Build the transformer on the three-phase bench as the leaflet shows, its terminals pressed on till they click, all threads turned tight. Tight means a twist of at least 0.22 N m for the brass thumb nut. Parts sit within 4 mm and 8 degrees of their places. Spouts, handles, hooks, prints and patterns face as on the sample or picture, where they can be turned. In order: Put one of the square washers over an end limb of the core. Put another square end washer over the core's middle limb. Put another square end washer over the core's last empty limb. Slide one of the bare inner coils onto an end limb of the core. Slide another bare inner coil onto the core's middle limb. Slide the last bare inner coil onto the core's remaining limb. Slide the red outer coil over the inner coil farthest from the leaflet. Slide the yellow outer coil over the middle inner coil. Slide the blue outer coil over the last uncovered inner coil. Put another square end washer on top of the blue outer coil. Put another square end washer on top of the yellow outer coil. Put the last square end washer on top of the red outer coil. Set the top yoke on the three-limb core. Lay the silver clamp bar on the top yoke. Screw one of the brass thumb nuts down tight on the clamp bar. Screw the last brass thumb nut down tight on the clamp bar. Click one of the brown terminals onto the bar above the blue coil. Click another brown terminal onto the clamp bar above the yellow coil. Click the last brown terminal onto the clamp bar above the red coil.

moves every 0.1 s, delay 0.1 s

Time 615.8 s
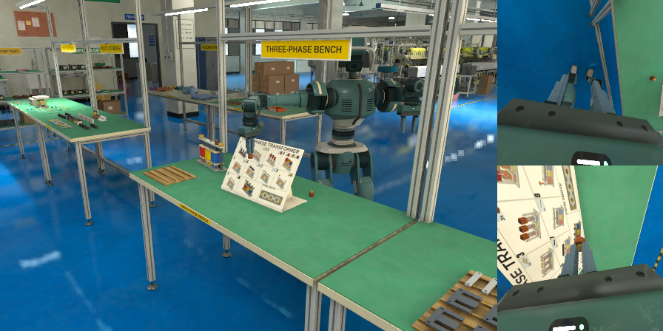C517 R497613672499600501431500427009e511562745 L687593688500600501401500484043e750542728

R481508504500505501500
R492503502
hold
hold
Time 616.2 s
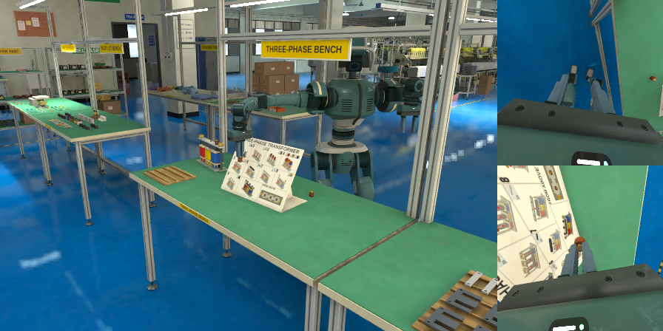C517 R487617674499600501426500433009e511562745 L687593688500600501401500484043e750542728

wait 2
R501500500
hold
R501500500
hold
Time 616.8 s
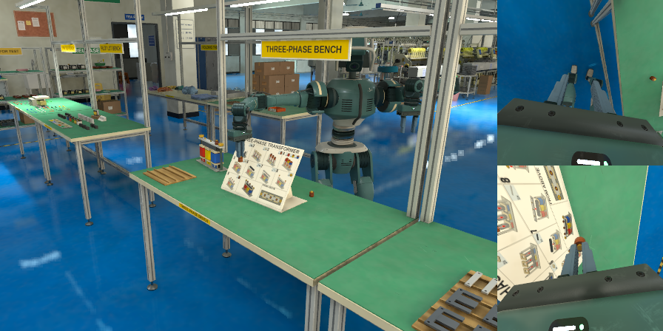C517 R488617674499600501426500433009e511562745 L687593688500600501401500484043e750542728

hold
B500500499
B499499493
B498498482
B496496469
B494494456
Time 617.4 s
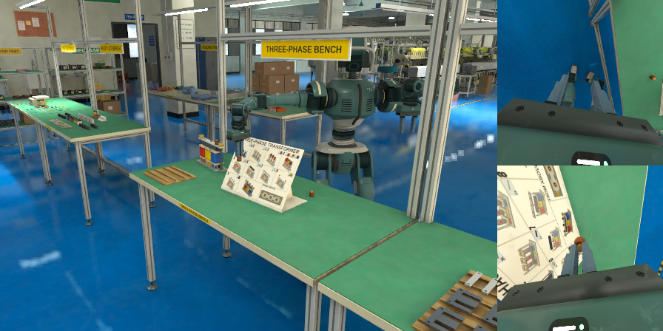C517 R485617677499600501424500435009e509562748 L684593688500600501401500486043e748542726

B492493445
B491492436
B491492429
B490491423
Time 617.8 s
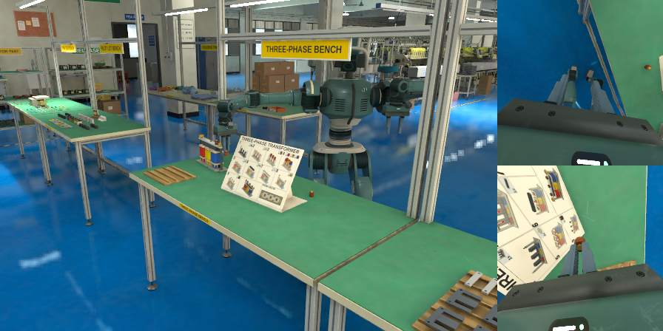C517 R467617705499600502415500447009e502562771 L666593685500600501400500502043e735542713

B489491421
B489491421
B490491424
B491492428
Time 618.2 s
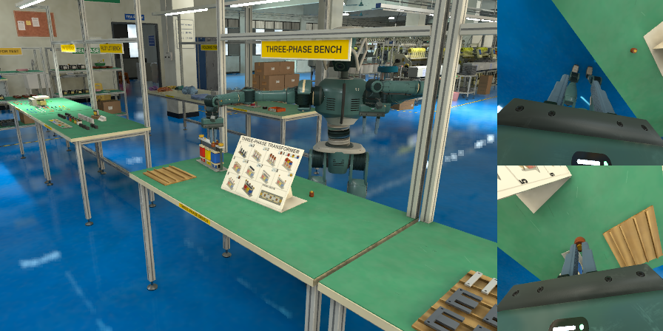C517 R449617750500600502405500467009e498562806 L638593686501600501403500524043e711542698

B491492434
B492493443
B494494453
B496496466
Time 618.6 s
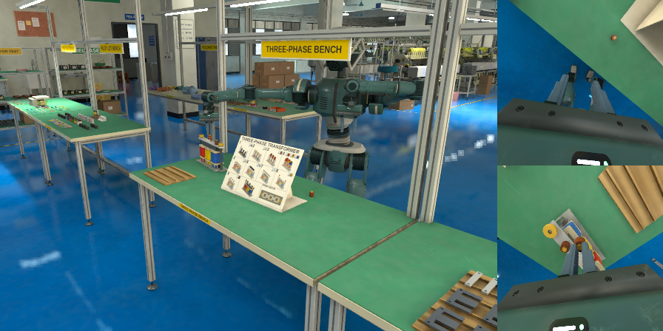C517 R441617791500600502401500486009e500562837 L614593691501600500409500542043e689542689

B498498479
hold
hold
hold
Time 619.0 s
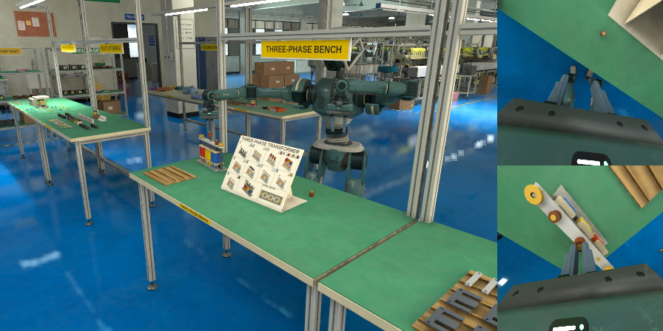C517 R441617806500600502400500493009e503562848 L606593694501600500413500549043e680542687

hold
hold
R501505507500501500500
R501510513500502500500
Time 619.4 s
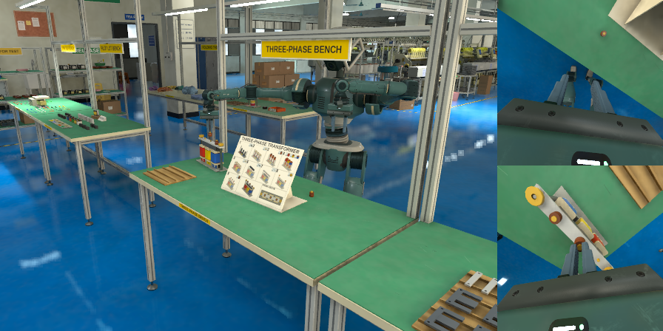C517 R441617805500600502400500493009e503562847 L606593694501600500413500549043e681542687

R501517512500502500500
R500521505
R500518500
R500511499
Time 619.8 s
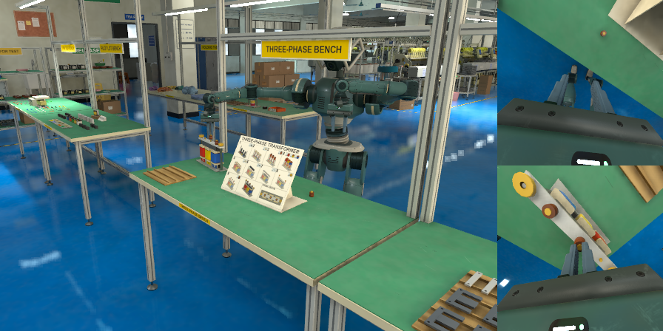C517 R441623809500600502400500495009e504562850 L606593694501600500413500549043e681542687

R500505500
hold
hold
R500505500
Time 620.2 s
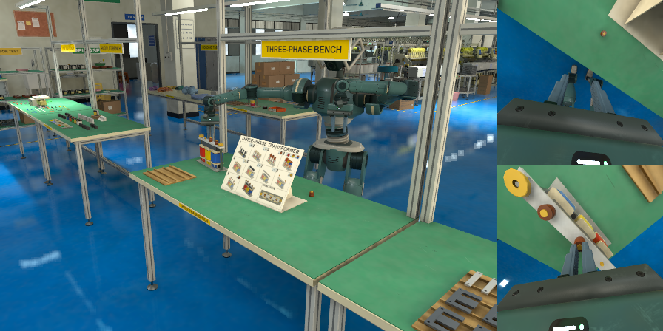C517 R441626809500600502400500495009e504562849 L606593694500600500413500549043e681542687

R500509500
R500513500
R500515500
R499516500
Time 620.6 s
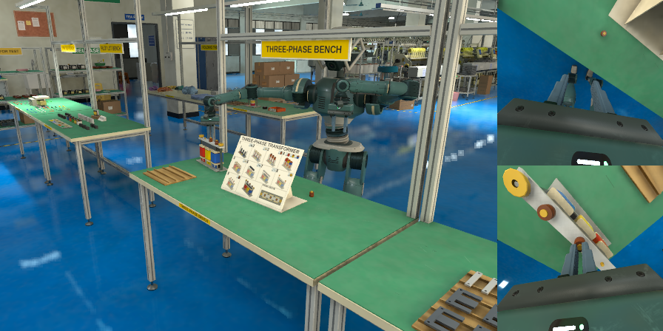C517 R441626809499600501400499495009e504562849 L607593694500600500413500549043e681542687

hold
hold
R498507500501500499500
R497500500
R497498499
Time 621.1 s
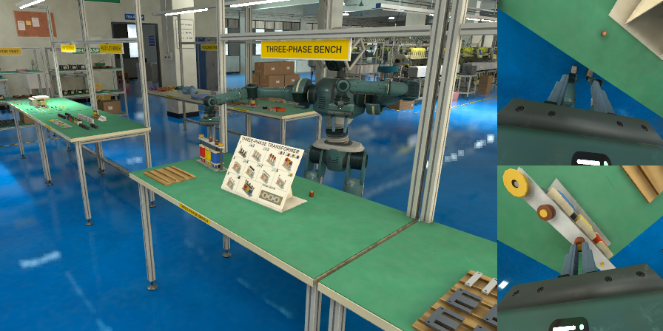C517 R441626809499600501400499496009e504562849 L607593694500600500413500549043e681542687

hold
hold
hold
R497498499500500501522
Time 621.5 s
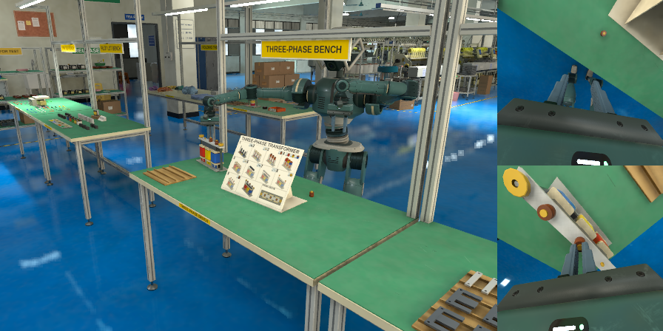C517 R441626809501600502400501495009e503563849 L606593694501600500413500549043e681542687

hold
hold
hold
R500499500
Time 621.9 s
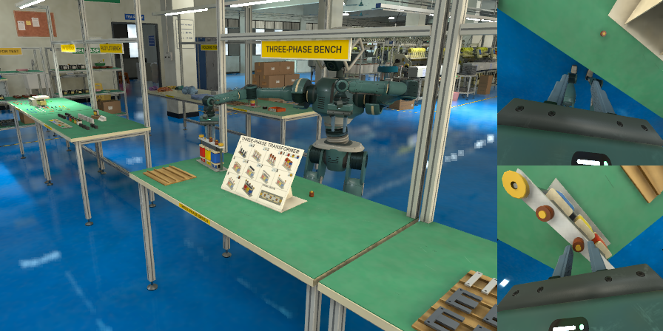C517 R440626809500600502400500495031e503563849 L606593694501600500413500549043e681542687

R503495498500499500500
R507490493500498500500
R518488483500495500500
R529490473500492500510
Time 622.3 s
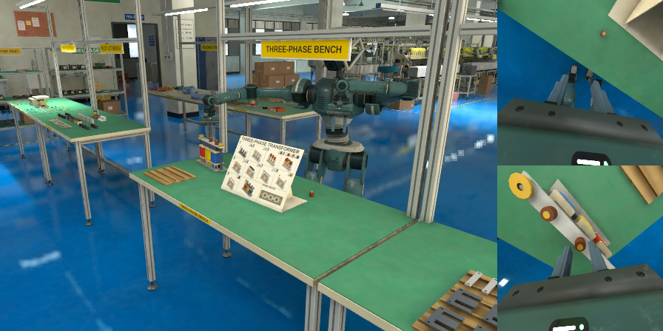C517 R442624808500600502400500494031e504562849 L606593694501600500413500549043e681542687

R537494467500490499500
R540498463500490499500
R541500461500489499500
R542500461500489499500
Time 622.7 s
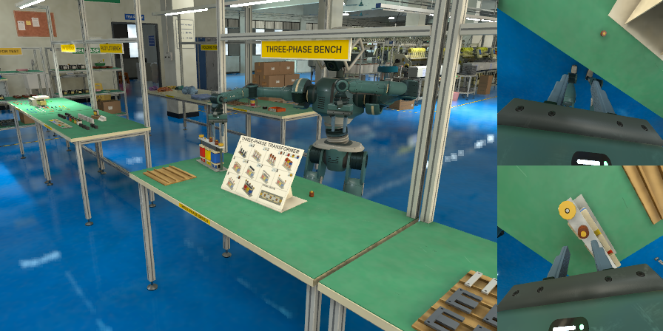C517 R455621795500600502402500481041e504561851 L606593694501600500413500549043e681542687

R542499462499489499500
R541499462499489500500
R541499461500489500500
R541499461500489499500
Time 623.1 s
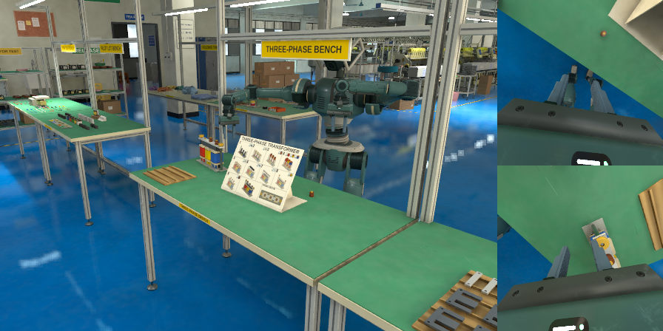C517 R473621778500600501406500466041e503563847 L606593694501600500413500549043e681542687

R541499461500488499500e492507474
R541499462500488500500e492505469
R541500461500489500500
R541501461500489500500
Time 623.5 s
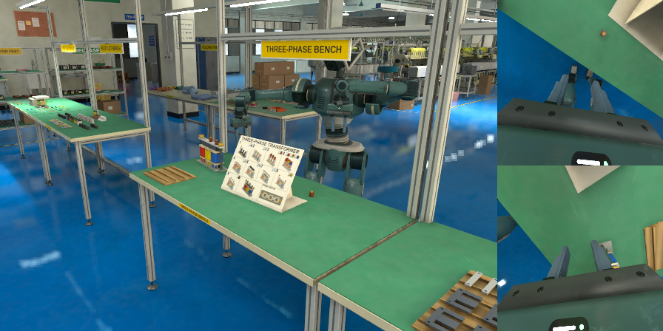C517 R490620762500600501413500450041e499566836 L606593694501600500413500549043e681542687

R541501461500489499500
R541501461500489500500
R541503461500489500500
R541506462500489500500
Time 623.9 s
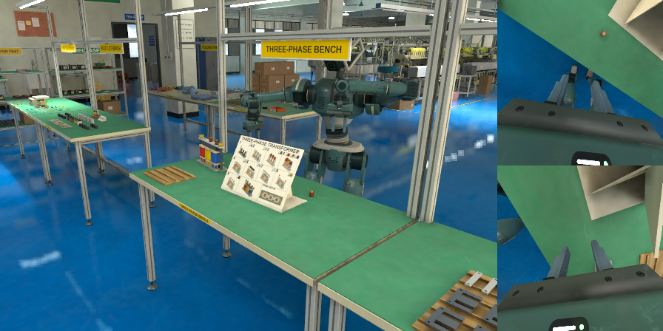C517 R507621745500600501422500437041e497570819 L606593694501600500413500549043e681542687

R539511463499489500500
R538516464499490500500
R538522465500490499500
R537524465500490499500
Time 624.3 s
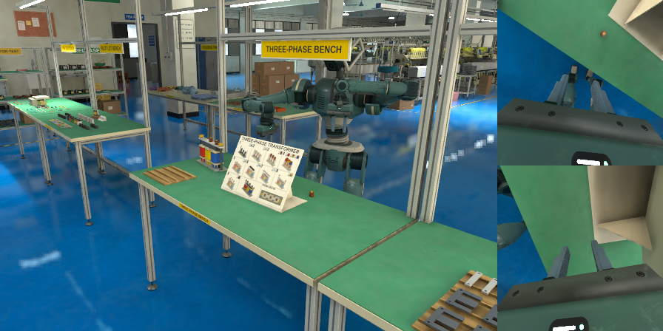C517 R524625729499600501433500426041e500575800 L606593694501600500413500549043e681542687

R537524465499490500500
R538524465499490500500
R537524465500490500500
R537525465500490500500
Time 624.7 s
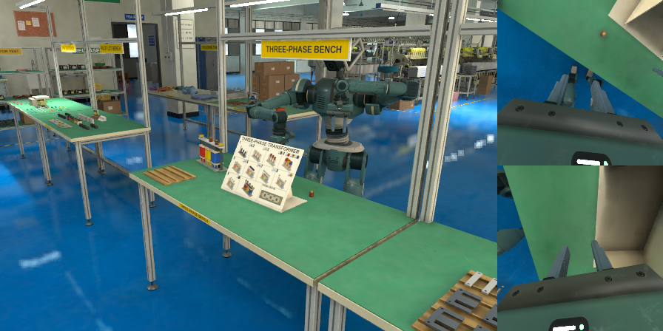C517 R540635714500600501444501417041e508581783 L606593694501600500413500549043e681542687

R537524465499490500500
R537524465499490500500
R536524465499490500500
R537524465499490500500
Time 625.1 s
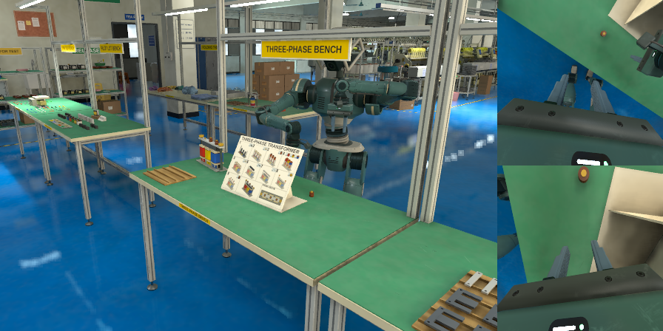C517 R555645700500600501457501410041e522586766 L606593694501600500413500549043e681542687

R536524465499490500500
R534522467499490500500
R527517474499492500500
R518512482499495500500
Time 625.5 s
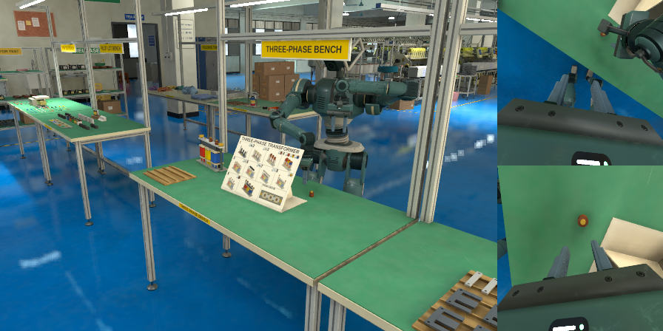C517 R570655686500600501471501404041e541588753 L606593694501600500413500549043e681542687

R508506491
hold
hold
R500500500
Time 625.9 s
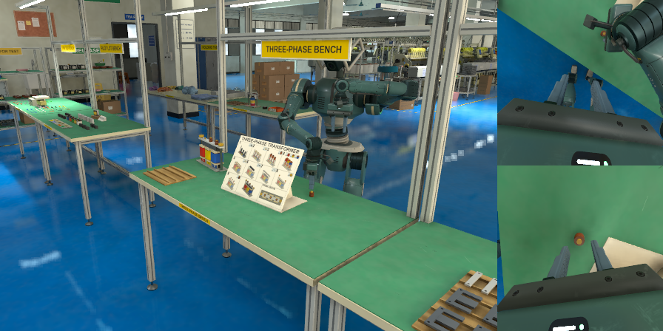C517 R575659681500600501475501403041e549589750 L606593694501600500413500549043e681542687

R500501500
R501507500
R502513501
R502515501500499500500
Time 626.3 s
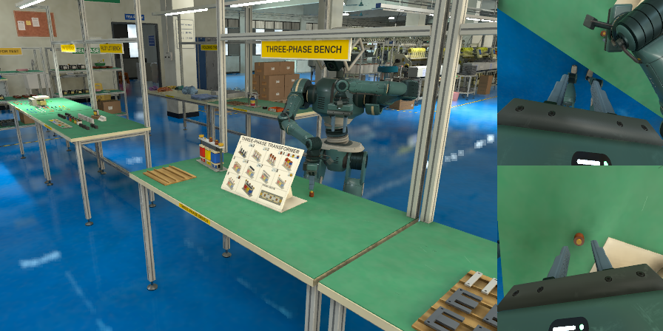C517 R575659681500600500475500403041e550589750 L606593694501600500413500549043e681542687

R500512500
R500507500
hold
hold
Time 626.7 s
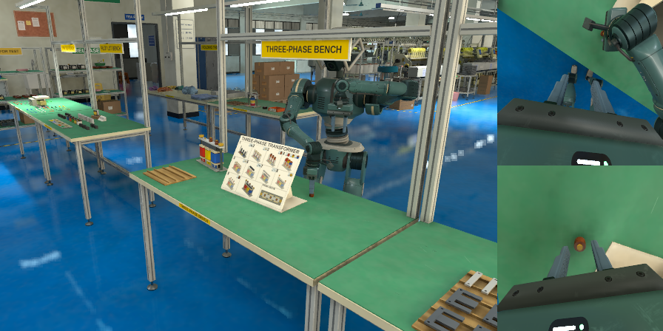C517 R576665681500600501476501403041e552591750 L606593694501600500413500549043e681542687

R500500500500500500460
hold
hold
hold
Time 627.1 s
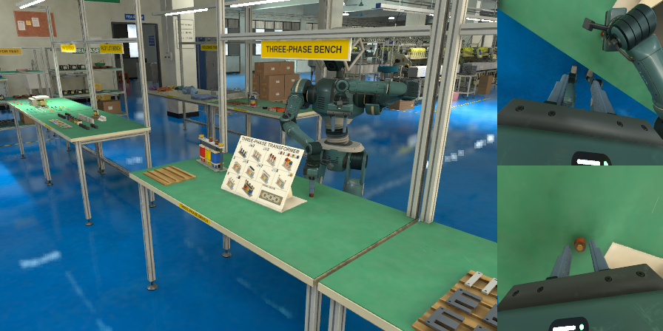C517 R576665681500600500476500403030e552591750 L606593694501600500413500549043e681542687

hold
hold
hold
hold
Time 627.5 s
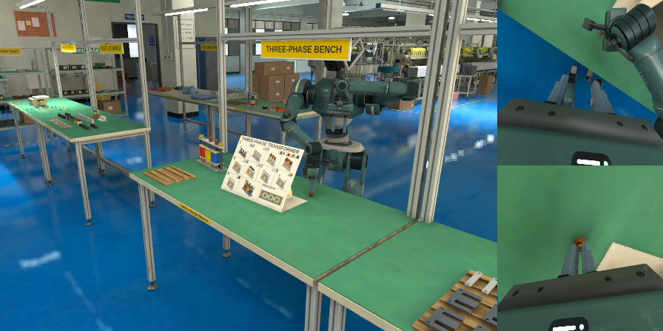C517 R576665681500600500476500403008e552591750 L606593694501600500413500549043e681542687

R500499500
R498492502500501500500
R495483505500502500500
R488474512500504500500
R480470521500507500500
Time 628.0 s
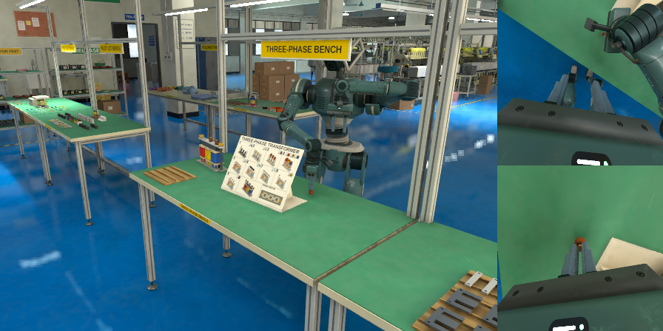C517 R575660683500600500474500403008e549590751 L606593694501600500413500549043e681542687

R471469529500510500500
R467471533501512500500
R465472535501513500500
R465475536501513500500
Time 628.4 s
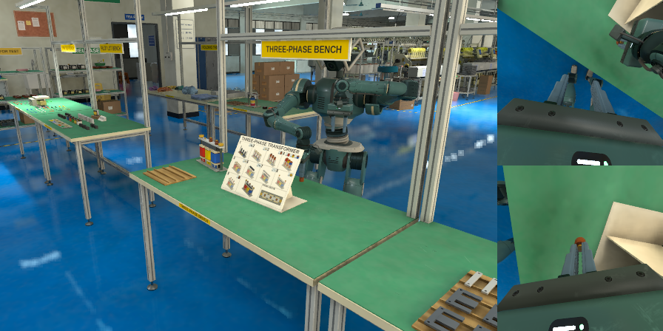C517 R563647694500600499460499408008e530587759 L606593694501600500413500549043e681542687

R463478537501513499500
R462480538501513499500e465488537
R463480538501513500500
R463480537501514500500
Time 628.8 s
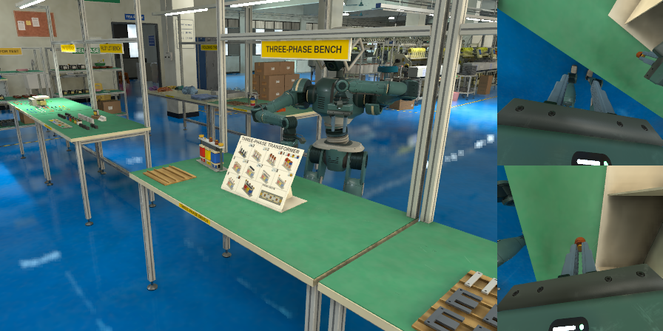C517 R547638709500600499444500417008e514583774 L606593694501600500413500549043e681542687

R463480537501514500500
R462480537501513500500
R462480537501513500500
R463481537501513500500
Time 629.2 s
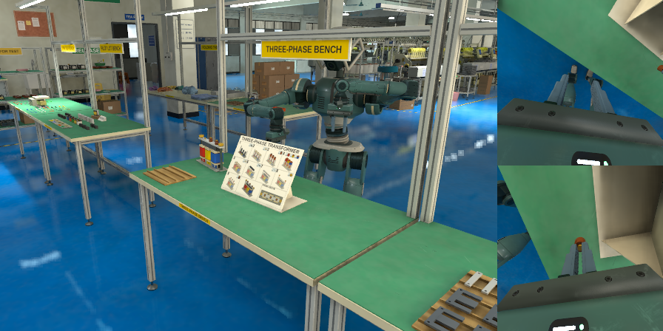C517 R532629725500600500429500430008e503578792 L606593694501600500413500549043e681542687

R463482537501513500500
R463484537501514500500
R462488538500514500500
R461493539500514500500
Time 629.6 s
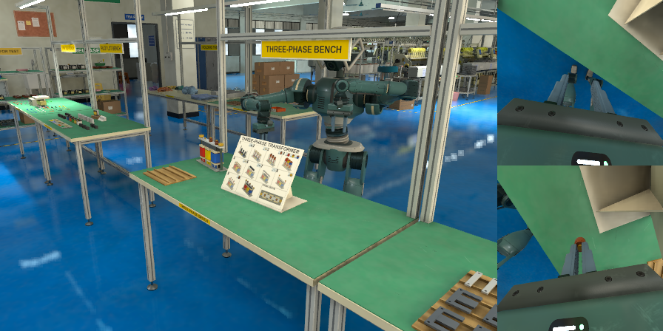C517 R516622741500600501416500445008e498573811 L606593694501600500413500549043e681542687

R460495539500514500500
R460496539500514500500
R460497538500514500500
R460497538501514500500
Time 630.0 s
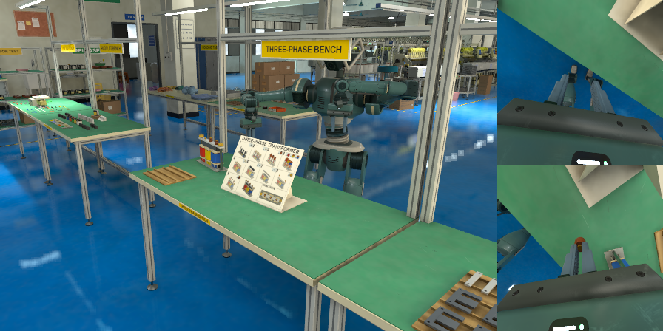C517 R499620757500600500407500463008e498569830 L606593694501600500413500549043e681542687

R460497539501514500500
R460497539500514500500
R460497539500514500500
R460497539500514500500
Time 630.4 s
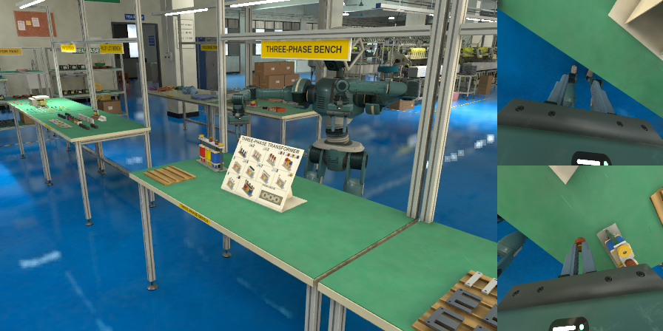C517 R483619774500600501401501483008e502564845 L606593694501600500413500549043e681542687

R460497538500514501500
R460496538500515501500
R460496538500515500500
R460497539500514500500
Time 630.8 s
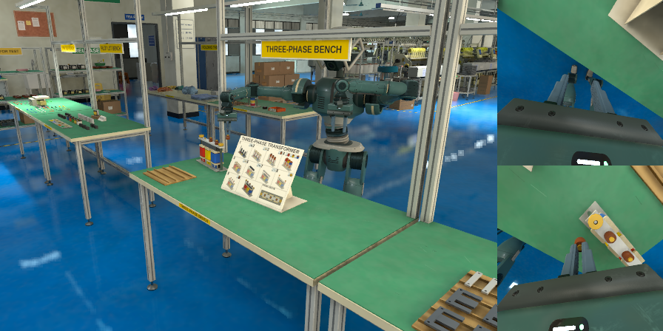C517 R466617790500600501400500504008e505560853 L606593694500600500413500549043e681542687

R460497539501514501500
R460497539501514501500
R460499539500514501500
R460502538500514501500
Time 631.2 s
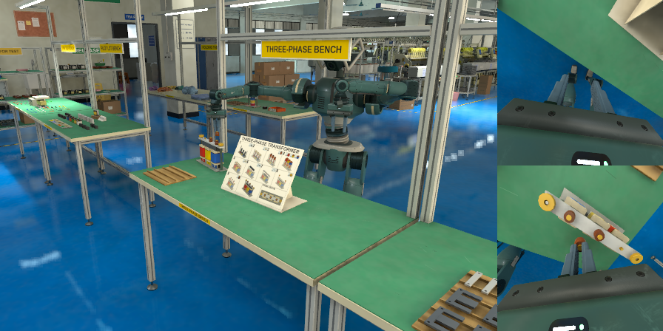C517 R449616807501600501403500524008e507559855 L606593694500600500413500549043e681542687

R461508537501513501500
R464513534501512500500
R472513526500510500500
R481510517500507501500
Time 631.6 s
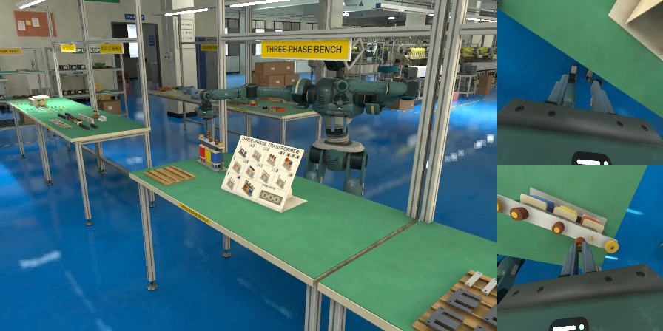C517 R434620822501600501409501542008e504561851 L606593694500600500413500549043e681542687

R491505508
hold
hold
hold
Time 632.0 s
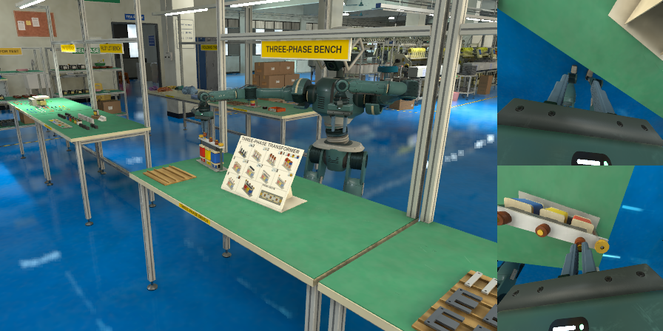C517 R431622826500600502411499546008e503563847 L606593694501600500413500549043e681542687

hold
R499500499
hold
hold
hold
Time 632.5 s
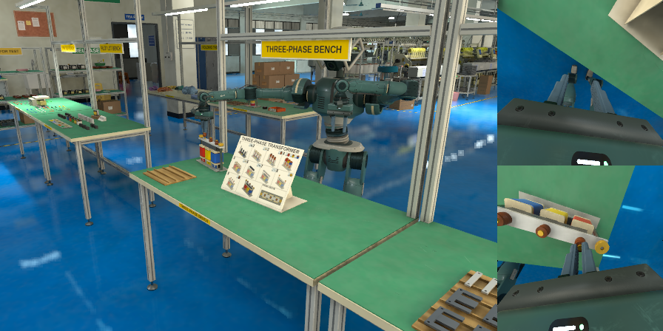C517 R431622825500600502411500546008e502563847 L606593694501600500413500549043e681542687

R500501500
R500503500
R500508500
R500511500500501500500
R500510500
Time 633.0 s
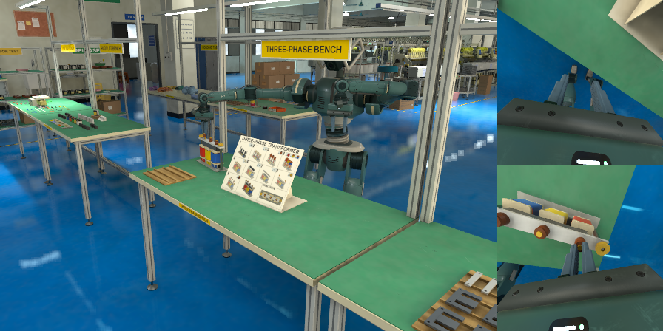C517 R431624825500600502411500546008e502564847 L606593694501600500413500549043e681542687

R500508501
R500509501
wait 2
R500504500
R499500500
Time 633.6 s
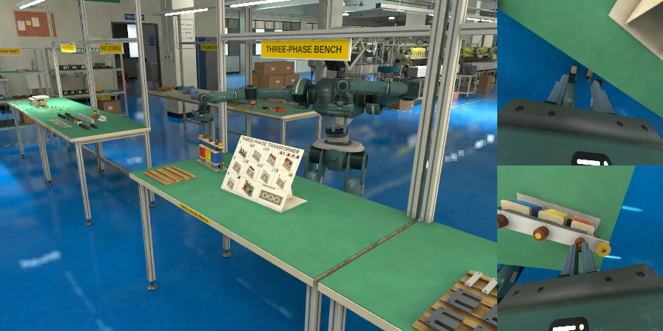C517 R431624825499600501412499547009e502564847 L607593694500600500413500549043e681542687

R498495500500500500500
R498491500
R500492500
R500497500
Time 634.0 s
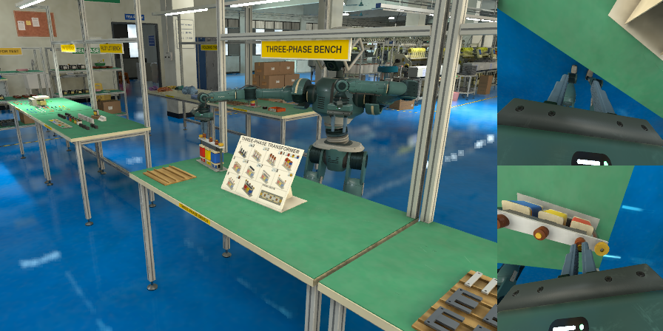C517 R430622825500600501412499547009e502564846 L606593694501600500413500549043e681542687

hold
hold
R502501500
R503502501
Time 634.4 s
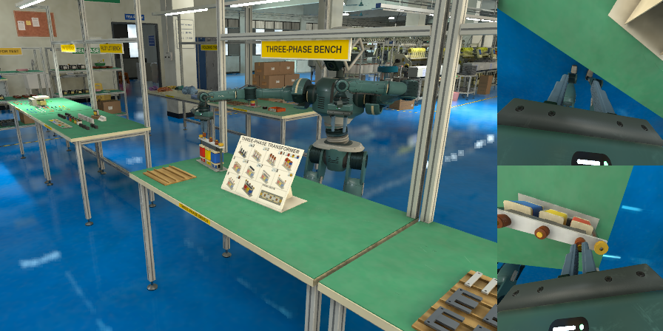C517 R430622825500600501412499547009e502564846 L606593694501600500413500549043e681542687

R502507501500499499500
R501511500
R500511499
R500507500
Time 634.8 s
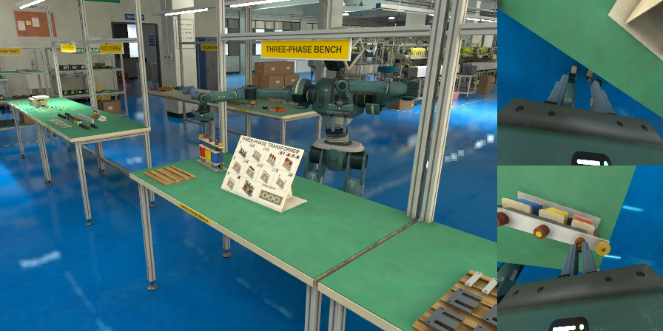C517 R431624825500600501411500546009e503564847 L606593694501600500413500549043e681542687

R500503500
hold
hold
R500505500
R500509500
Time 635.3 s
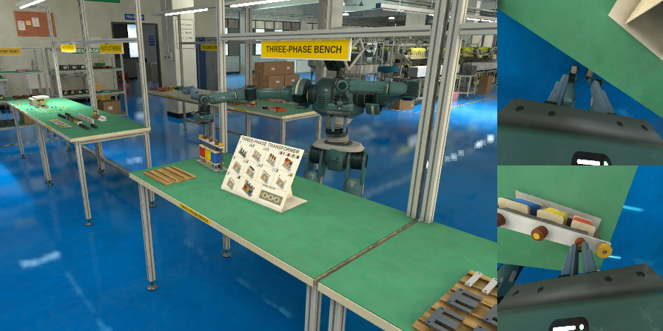C517 R431626825500600501411500546009e502564847 L606593694501600500413500549043e681542687

R500513500
R499516500
R499516500501500499500
hold
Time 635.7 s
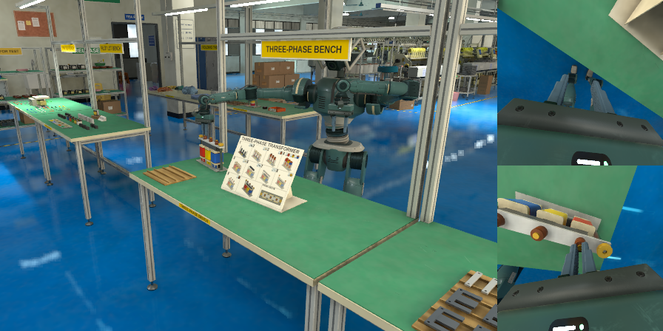C517 R431626826499600500411499546009e503564847 L607593694500600500413500549043e681542687

hold
R497507500
R496500500
R496498500
hold
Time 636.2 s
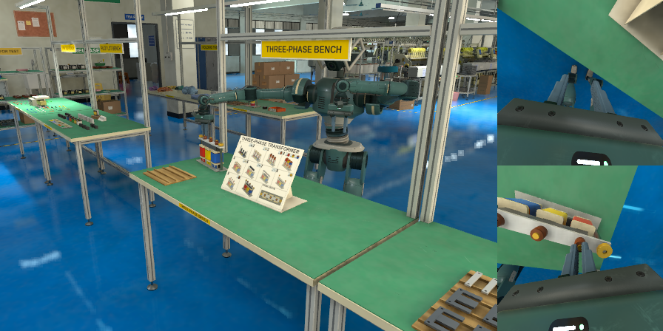C517 R431626826501600502411500546008e502565846 L607593694500600500413500549043e681542687

hold
hold
R496498500500500502522
hold
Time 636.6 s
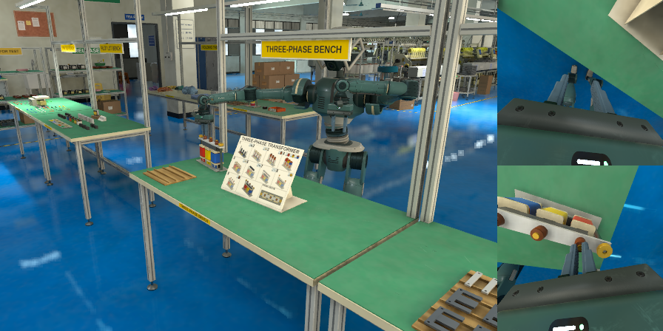C517 R431626826502600502411501546009e502565846 L607592694500600500413500549043e681542687

hold
R499500500
hold
hold
R500499500
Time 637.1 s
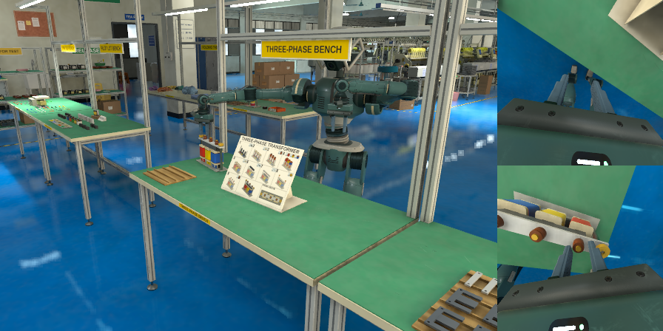C517 R430626826500600502411499546031e502565846 L606593694501600500413500549043e681542687

R502493500
R505486500
R514477500500500499500
R522470499499500499539
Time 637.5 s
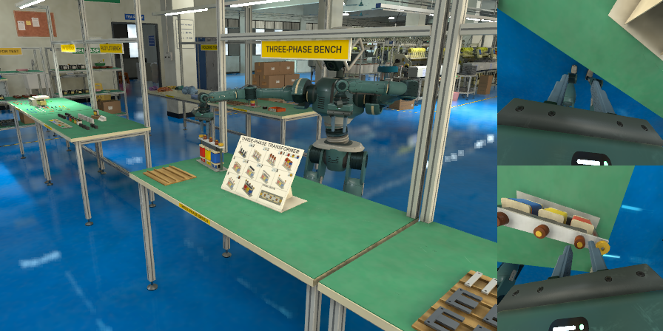C517 R431622826500600502411499546031e503563847 L606593694501600500413500549043e681542687

R530466499
R534466499500500499500
R536468499
R533470498
